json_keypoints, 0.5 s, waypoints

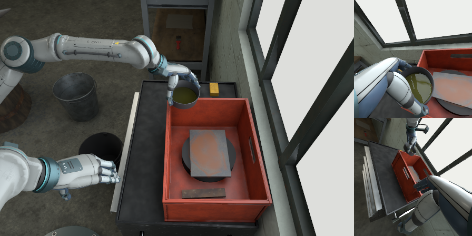R 427 -70 280, 0 0 -100, 94 33 0, 93, tips 15 -10 122, 21 103 119, 4 105 123, -13 105 119, -28 101 98. L 747 193 235, 13 -29 -95, -92 -40 0, 93, tips 15 10 121, 22 -108 117, 4 -104 123, -12 -102 119, -28 -98 101. Camera 550 -383 844, 18 61 -77, 96 -28 0
{"right": {"points": [427.0, -70.1, 399.5, 373.7, -88.8, 279.5, 480.5, -51.7, 279.6], "thumb": [14.8, -9.7, 122.0], "index": [21.3, 103.4, 119.1], "middle": [3.9, 105.1, 122.9], "ring": [-12.6, 105.4, 119.5], "little": [-28.4, 101.5, 98.4]}, "left": {"points": [731.6, 227.1, 348.5, 694.9, 170.4, 234.3, 798.8, 215.1, 234.7], "thumb": [15.3, 10.5, 121.1], "index": [21.7, -107.7, 117.1], "middle": [4.0, -104.0, 122.7], "ring": [-12.5, -101.8, 119.2], "little": [-28.1, -97.7, 100.5]}}

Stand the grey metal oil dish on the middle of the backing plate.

{"right": {"points": [427.1, -70.6, 399.6, 373.8, -88.9, 279.5, 480.7, -51.9, 279.7]}, "left": {"points": [763.0, 125.5, 311.0, 728.6, 70.3, 197.1, 826.5, 111.0, 197.1], "thumb": [12.9, -6.4, 123.1], "index": [18.7, -90.6, 121.1], "middle": [5.2, -88.3, 124.4], "ring": [-11.1, -98.1, 120.2], "little": [-28.1, -97.8, 100.8]}}
